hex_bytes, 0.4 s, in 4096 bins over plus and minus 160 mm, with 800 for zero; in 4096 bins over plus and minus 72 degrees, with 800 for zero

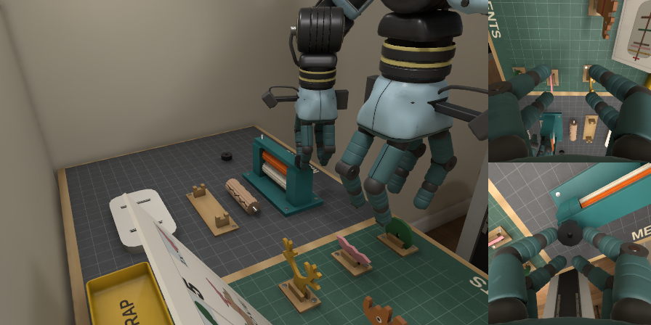R 116 302 593, 0 100 0, -1 0 100, 24, tips 18 -19 131, 19 21 131, -19 10 128, -19 -11 129. L 152 220 332, 0 100 0, -89 0 -46, 39, tips 18 28 131, 19 -27 131, -19 -28 131, -19 28 131. Base. Camera 411, -1 46 89, 100 3 0

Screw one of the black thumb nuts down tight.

84B8B77FA7FB7FA2A3B948007E27FF80081980180083F80C8007C3809800800800800800800A5E800800800800800800800800800800800800800800800
